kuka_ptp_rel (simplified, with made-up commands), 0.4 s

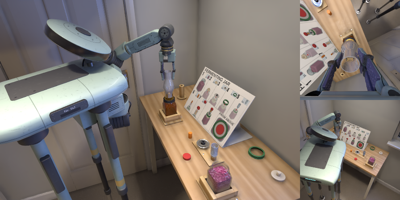R joints -63 119 54 104 50 112 83, 582 -1 289, 0 0 -100, -63 77 0, 43. Torso joints 619. Base. Camera -134 -778 772, 51 69 -51, 77 -63 -9

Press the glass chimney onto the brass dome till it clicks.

PTP_REL {A1 0.02, A2 -0.09, A3 0.06, A4 0.09, A5 0.08, A6 -0.04, A7 -0.03}
GRIP(28.0)
